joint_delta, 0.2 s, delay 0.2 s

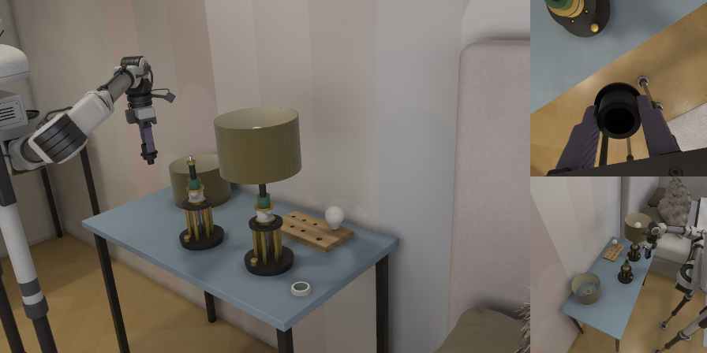R joints 101 104 -63 127 117 -102 -128, 519 -186 380, 1 0 -100, -33 -94 0, 37. Torso joints 669. Base. Camera -263 -1458 802, 65 67 -35, 69 -72 -8

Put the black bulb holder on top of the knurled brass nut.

R367502449404449500383464 B500500500
